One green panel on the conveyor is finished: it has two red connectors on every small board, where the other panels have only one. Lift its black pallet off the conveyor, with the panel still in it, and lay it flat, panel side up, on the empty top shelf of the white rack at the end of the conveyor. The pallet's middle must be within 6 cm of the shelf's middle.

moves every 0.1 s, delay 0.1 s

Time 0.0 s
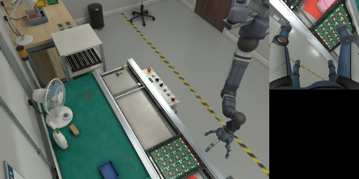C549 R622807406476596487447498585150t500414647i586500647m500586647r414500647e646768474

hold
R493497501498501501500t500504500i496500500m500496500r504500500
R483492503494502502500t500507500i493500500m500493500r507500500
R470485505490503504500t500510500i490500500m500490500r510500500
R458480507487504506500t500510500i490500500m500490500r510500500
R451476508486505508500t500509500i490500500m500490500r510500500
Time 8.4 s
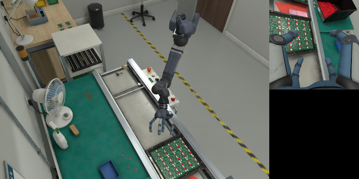C549 R541818435492563423404516523116t500434646i566500647m500566647r434500646e555808534

R500521500e500521500
R500521500e500521500
R500521500e500521500
R500521500e500521500
R500521500e500521500
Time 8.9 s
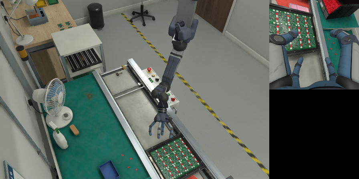C549 R541829435492563423404516523116t500434646i566500647m500566647r434500646e555819534

R500519500e498519498
R500515500e496516495
R499510500e497512496
R499506500e499507499
R500503500
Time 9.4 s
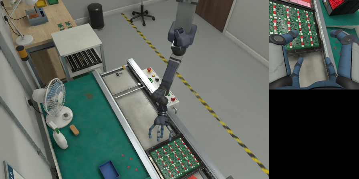C549 R541838435492563423404516523116t500434646i566500647m500566647r434500646e554828532

hold
hold
hold
R501502502498497501500
R501502504497493503500
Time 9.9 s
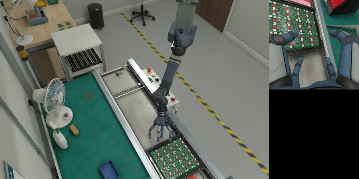C549 R541838435492563422404516523116t500434646i566500647m500566647r434500646e554829533

R501503506495489504500
R501504507493486505500
R501507508493485506500
R501507508493485505500
R501506507492486504500
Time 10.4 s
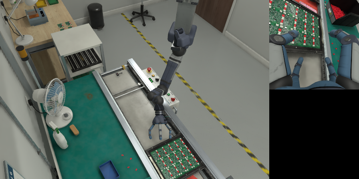C549 R542840438505554416400508500116t500434646i566500647m500566647r434500646e552833539

R501507507492486504500
R502508508492486503500
R502508507492487502500
R501508507492488501500
R502509508492489500500
